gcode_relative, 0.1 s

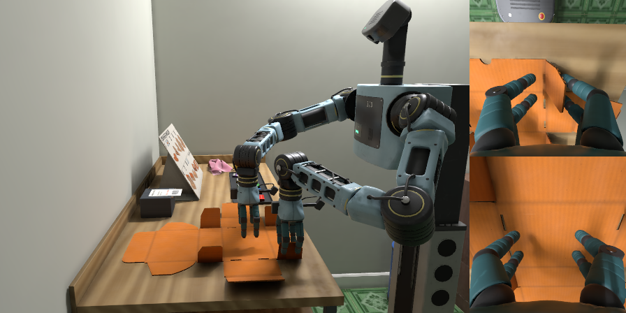R 480 41 42, -1 0 -100, -3 100 0, 81, tips 18 -49 131, 19 48 131, -19 48 131, -19 -49 131. L 380 179 47, 0 0 -100, -3 100 0, 35, tips 19 25 131, 19 -25 131, -19 -25 131, -19 25 131. Base. Camera 555 1059 490, -3 -98 -22, -100 4 -1

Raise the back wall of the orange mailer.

T1 G91 G1 X0.5 Y0.1 Z-6.2 A0.0 B0.0 C0.0 S81.5
